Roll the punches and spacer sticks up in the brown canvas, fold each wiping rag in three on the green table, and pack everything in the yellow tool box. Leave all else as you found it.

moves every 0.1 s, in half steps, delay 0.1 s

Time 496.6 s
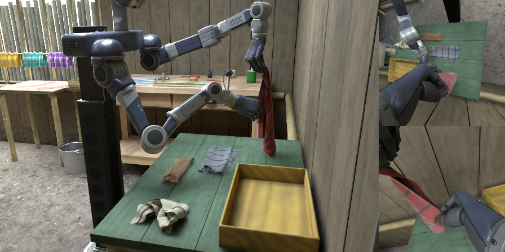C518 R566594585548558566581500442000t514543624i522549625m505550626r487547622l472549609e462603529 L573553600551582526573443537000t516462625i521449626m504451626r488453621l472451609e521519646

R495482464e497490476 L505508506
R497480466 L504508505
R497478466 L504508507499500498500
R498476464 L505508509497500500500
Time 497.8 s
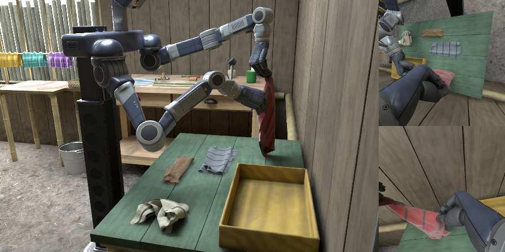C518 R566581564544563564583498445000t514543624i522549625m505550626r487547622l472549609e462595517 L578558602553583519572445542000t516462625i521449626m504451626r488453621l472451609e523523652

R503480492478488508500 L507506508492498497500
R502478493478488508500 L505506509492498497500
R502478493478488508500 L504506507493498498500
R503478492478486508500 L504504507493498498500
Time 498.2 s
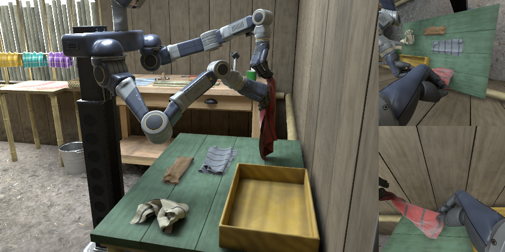C518 R567578562534575557588496453000t514543624i522550625m505550626r487547622l472549609e467586513 L580560603554583514571446546000t516462625i521449626m504451626r488453621l472451609e524525657

R505480493477486507500 L504506507490498498500
R503480495477488507500 L505506509490498498500
R502480493478488508500 L505506509492498497500
R502480493478488508500e523450496 L505506509492500497500
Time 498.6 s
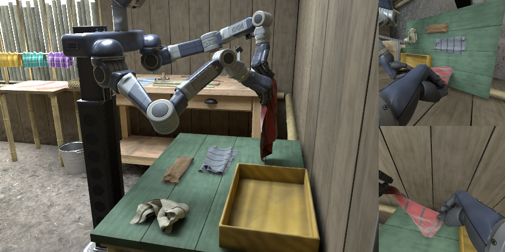C518 R568574560525585546592494462000t514543624i522550625m505550626r487547622l472549609e473576511 L581561603555583509570449550000t516462625i522449626m504450626r488453621l472451609e524527661

R502480493477488507500 L505506509493498498500
R502482493477488507500 L504506507493498498500
R503482492478488508500 L505504506493498498500
R503482492478486508500 L504504507493498498500
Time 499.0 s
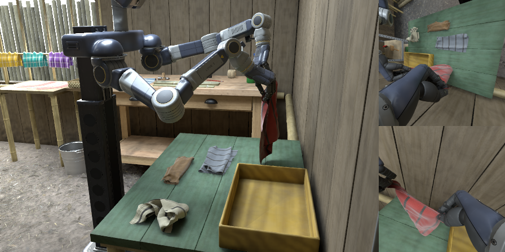C518 R569570558514594532596495473000t514544624i522550626m505550626r487547622l472549609e479564511 L582563604556583504569451554000t516462625i522449626m503450626r488453621l472451609e525529666

R502482493478486508500 L504504507
R502480493477488507500 L504504510499498498500
R502482493477488507500 L502502509499498498500
R502484493478488508500
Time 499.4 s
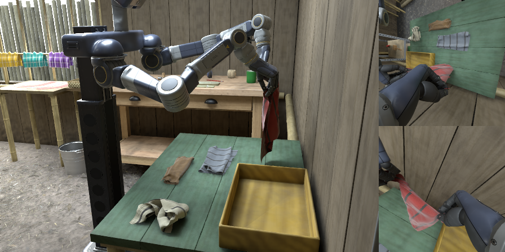C518 R569566556507598519598496482000t514544624i522550626m505550626r487547622l472549609e482557513 L583563604556583502568452555000t516463625i521450626m503449626r488453621l472451609e525530667

R502484493480490507500 L501502507499498498500
R501486492484492506500
R499492493490494504500
hold
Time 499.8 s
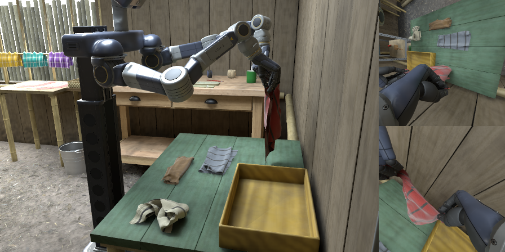C518 R570564555501600507599500490000t514544624i522550626m505551626r487547622l472549609e485550516 L583564604557582501568453556000t516463625i521450625m503449627r488453621l472451609e525531668

R498500494497500500500
hold
R496500495
hold
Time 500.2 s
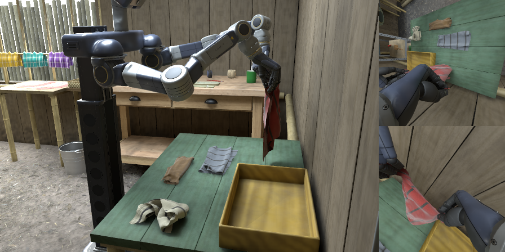C518 R570564555501600505600500490000t514544624i522550626m505551626r487547622l472549609e486550516 L583563604557582501568453556000t516463625i521450625m503449626r488453621l472451609e525531668

hold
hold
hold
hold
hold
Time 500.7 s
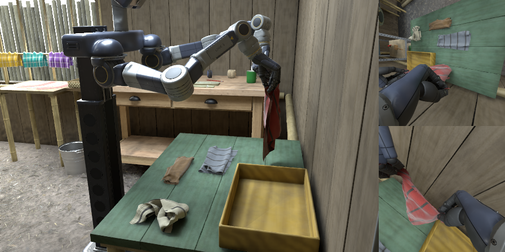C518 R570564555501600505600500490000t514544624i522550626m505551626r487547622l472549609e485550516 L583563604557582501568453556000t516463625i521450625m503449627r488453621l472451609e525531668

hold
hold
hold
hold
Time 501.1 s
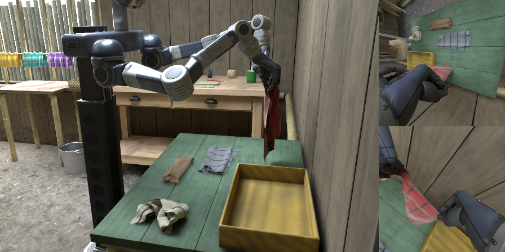C518 R570564555501600505600500490000t514544624i522550626m505551626r487547622l472549609e485550516 L583563604557582501568453556000t516463625i521450625m503449627r488453621l472451609e525531668

hold
hold
L500502506
L498504504
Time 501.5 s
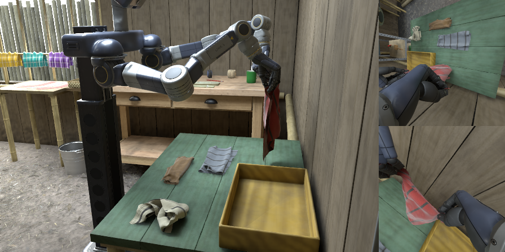C518 R570564555501600505600500490000t514544624i522550626m505551626r487547622l472549609e485550516 L583563604557582501568453556000t516463625i521450625m503449626r488453621l472451609e525531668

R496498495 L493512501e500500503
L488522495
R496496498 L481530490
R496496501500498500500 L477534486
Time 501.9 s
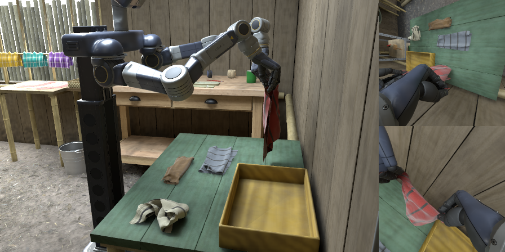C518 R570563555500600505600500490000t514544624i522550626m505551626r487547622l472549609e485550516 L581567603557582501568452556000t516463625i521450625m503450626r488453621l472451609e525531669

R495494504 L478534484500498503500
R494492505500496500500 L480532483498496504500
R492490509 L483524483498488507500
R491488511500496500500 L485518486498482513500
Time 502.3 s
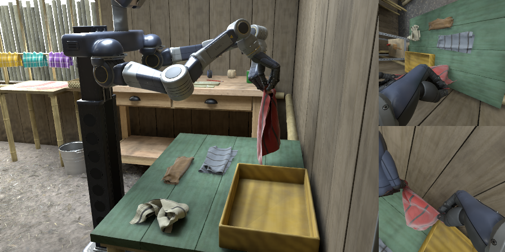C518 R569562555500600505600500492000t514544624i522550626m505551626r487547622l472549609e485549516 L577574599555583502567454558000t516463625i521450626m504451626r488453621l472451609e525536670

R491486511500496500500 L489512488498478515500
R491486511500494500500 L491510489497476518500
R491486511 L494508490497474518500e502500477
R491486511500496500500e499488498 L494508490497474518500
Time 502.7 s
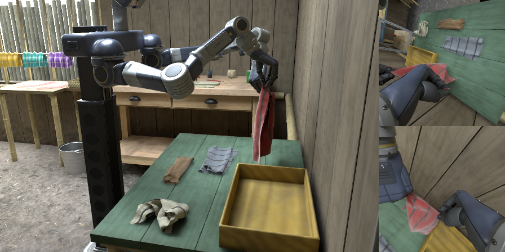C518 R568560558500600505600500495000t514544624i522550626m505551626r487547622l472549609e486548517 L575577597543590509561463570000t516463625i521450626m504451626r488453621l472451609e526538667

R491484511500494500500e499486498 L495506491496472517500
R491484511500494500500e503492503 L492508491495472518500
R489486512500496500500 L493510492497474518500
R489486512500496500500 L493510492497474518500
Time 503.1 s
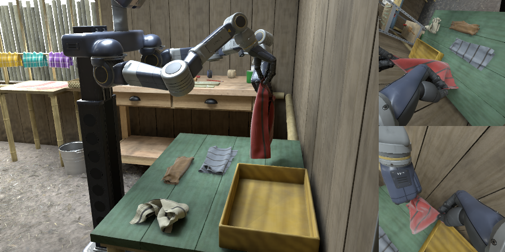C518 R566557560500600505600500499000t514544624i522550626m505551626r487547622l472549609e486546517 L574579595528595514550473582000t516463625i521450626m504451626r488453621l472451609e526538664

R491484511500494500500 L495508491496474517500
R491484511500494500500 L495510491497474518500
R489484509502496499500 L495512494497472518500
R491484508502496499500 L495512494497472518500
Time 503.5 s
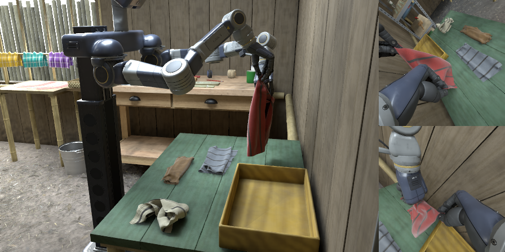C518 R564554563500600505600500503000t514544624i522550626m505551626r487547622l472549609e486545518 L572582592510598516534482592000t515463625i521450626m503450626r488454621l472451609e526541661

R491484508500496500500 L496512495497472518500
R491484508500496500500 L496514495497472518500
R492484507500496500500 L496516498497472518500
R491484505500496500500 L496518498499472520500
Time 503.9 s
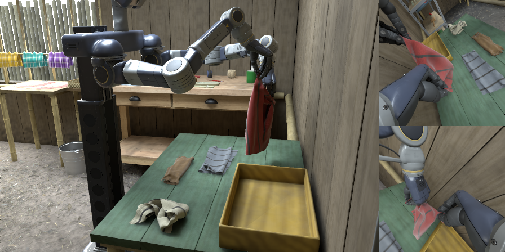C518 R563552564499600505600500505000t514544624i522552626m505551626r487547622l472549609e487544518 L571583590496599513520488597000t515463625i521450626m504450626r488453621l472451609e527543660

R493484504 L496518498499472520500
R494486502502498499500 L496520498500472518500r500502499
R496488501i497480492 L497518500502474517500e502506496
R494488500 L498516501500478516500
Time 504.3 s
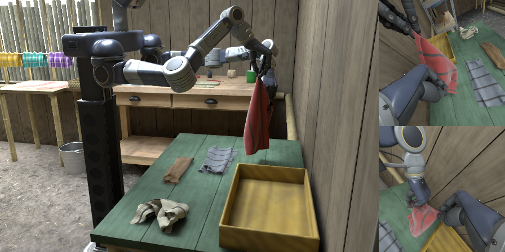C518 R563551566499600505600501507000t516544624i522555627m505551626r487547622l472549609e487543519 L569585588480598508503492600000t515463625i521450626m504450626r488453621l472451609e527546661

L500514506501486510500
L501514507502492506500
hold
L499512508505496503500
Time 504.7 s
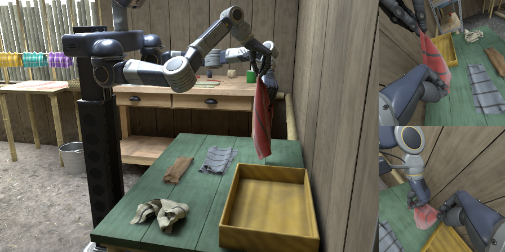C518 R563551566499600505600501507000t517544624i521556627m505550626r487547622l472549609e487543519 L569586587475597505496494600000t515463625i521450626m504450626r488453621l472451609e527547661

hold
hold
L502512509
L497498500500500500500
